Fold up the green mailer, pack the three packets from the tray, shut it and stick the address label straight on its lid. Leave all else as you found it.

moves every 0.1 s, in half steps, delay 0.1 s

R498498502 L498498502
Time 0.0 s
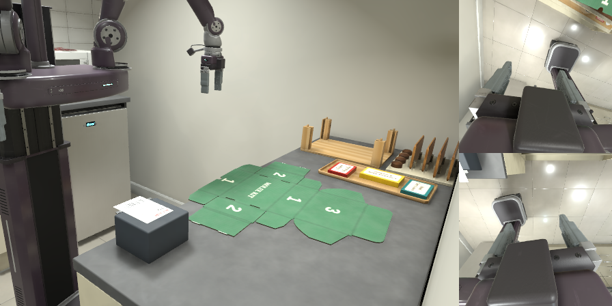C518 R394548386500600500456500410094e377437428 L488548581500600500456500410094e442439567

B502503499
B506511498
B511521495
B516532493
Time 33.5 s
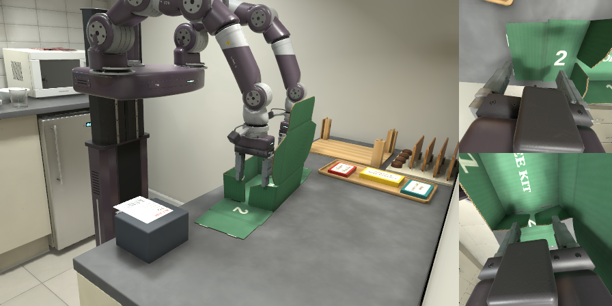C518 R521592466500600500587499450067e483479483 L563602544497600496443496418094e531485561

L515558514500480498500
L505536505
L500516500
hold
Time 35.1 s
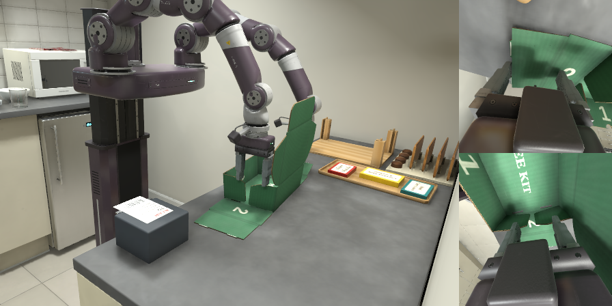C518 R521592467500600500587499450067e483479483 L563604542482597515455505411094e533496555

R489524504502500502500 L485432474483500511500
L481422465474500504500
L477422458470498497500
L471424448471498493500
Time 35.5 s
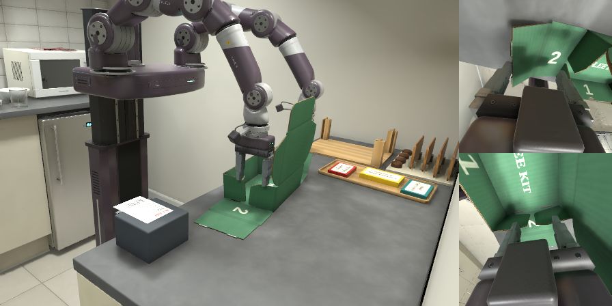C518 R521592467500600499587499450067e483479483 L559589536479598499455490411094e531481557

L468430443472496489500
L463440436474496488500
L460450431476496488500
L458462425483496494500
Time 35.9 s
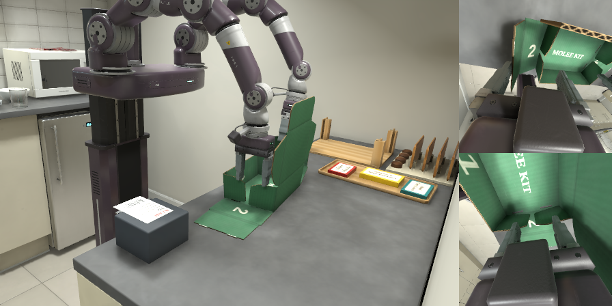C518 R521592467500600499587500450067e483479483 L552576523488597481455477413094e522466557

L460470431492498500500
L485462484497506503500
L516452545498510502495
L530478585498508502500
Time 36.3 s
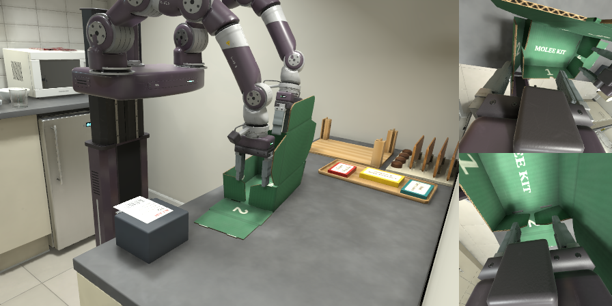C518 R521592466500600500587499450067e483479483 L549568519488597477453474416089e518460558

L533518598500504502482
L532540602
L530544601502500500481
L528546601
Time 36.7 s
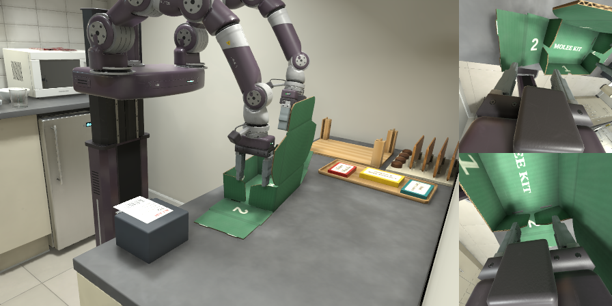C518 R521592467500600499587499450067e483479483 L556574540487596477452473417052e525463569

L528550601502500500482
L526560592
L521566581
L509546549
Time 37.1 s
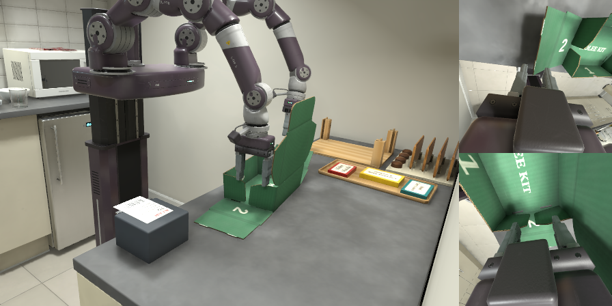C518 R521592467500600499587499450067e483479483 L562586559486596477452473417034e532473579

L502518519
hold
L498500502500500498500
hold
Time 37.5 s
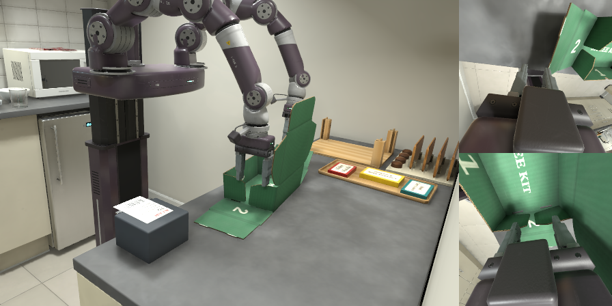C518 R521592467500600499587499450067e483479483 L562588561487596477452473417034e533474581

hold
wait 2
L499498496
hold
hold
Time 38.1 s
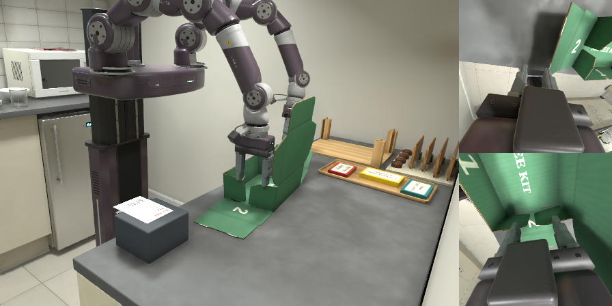C518 R521592467500600499587499450067e483479483 L562588561487596477452473417034e533474581

hold
R487524501 L494540490500500500496
R485524501 L486568478
R486524499 L476526460
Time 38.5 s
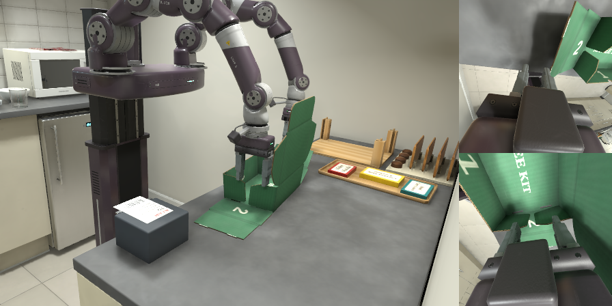C518 R521592467500600499587499450067e483479483 L561596560486596477452473417030e534480579

R486524499 L468460443498500502505
R484524498 L463432436495500503500
L460438433493500505510
L460452431491500504500
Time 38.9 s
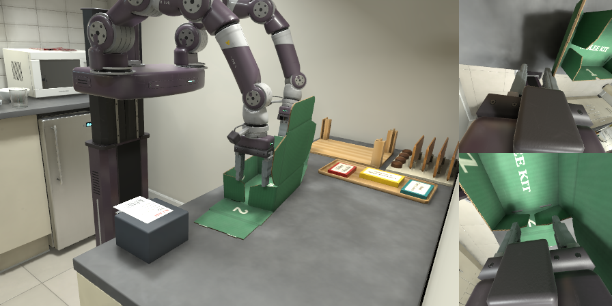C518 R521592466500600500587499450067e483479482 L554586547485595474452470417045e529471573

L459468429490500506510
L459482429490500506500
L460494431490500506510
L465506439490500506500
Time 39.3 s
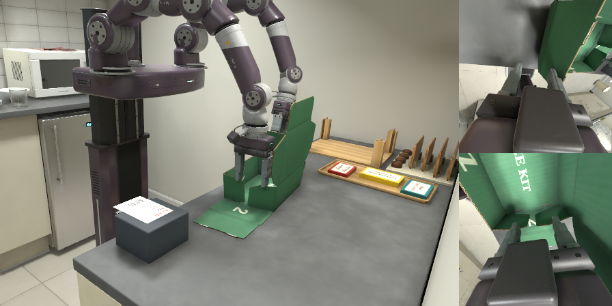C518 R521592466500600499587500450067e483479482 L546581533482593468454463419065e524468566

L469520448488500508505
L473532457488500506500
R489524504 L478538462491500504500
L477538464
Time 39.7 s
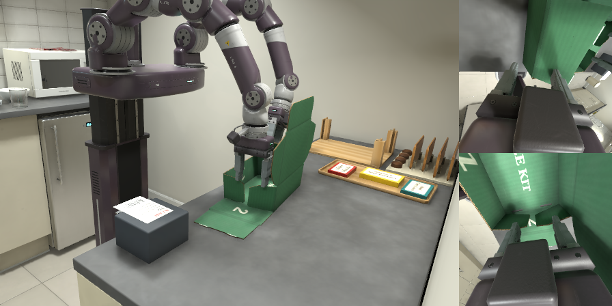C518 R521592466500600499587499450067e483479482 L540587523478590461455456422069e524475561

L478536468502500498500
L485536478514502493500
L492536488521502488490
L498534498529502488500
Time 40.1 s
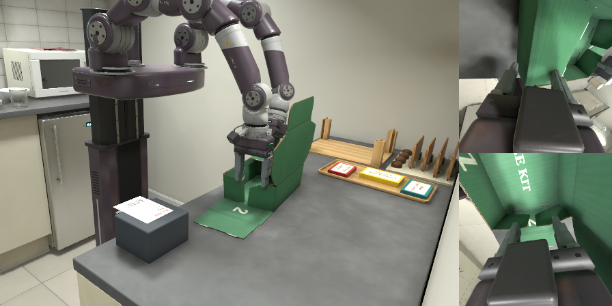C518 R521592466500600499587499450067e483479482 L537594519480592467454461420068e523479557

L502530502535502490493
L501530504539502490500
L500534502539502492497
L498542502538502496500
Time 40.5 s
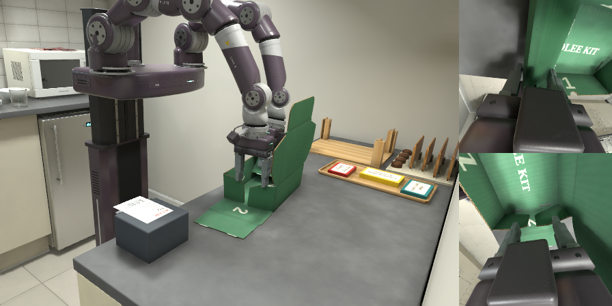C518 R521592466501600499587499450067e482479482 L537601519487599494450488414049e521482543

L497546503533500501500
L498530508521500507500
L501510513511500515485
L505498515503500521500
